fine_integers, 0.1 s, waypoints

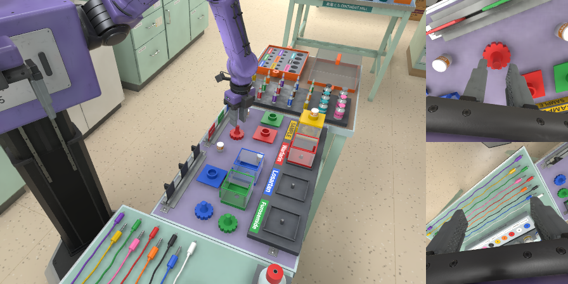R 355 -48 410, 0 0 -100, 0 100 0, 94. L 284 541 72, 0 0 -100, 7 100 0, 30. Base. Camera 840 -46 704, -56 48 -68, 65 76 0
35513,-4792,40970,20,31408,17,9400,28391,54103,7176,-1125,-31374,37,3010,0,0,0

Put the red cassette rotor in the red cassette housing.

35542,-4654,40983,18,31412,7,9400,28388,54091,3939,-1108,-31373,42,3010,-1,0,1
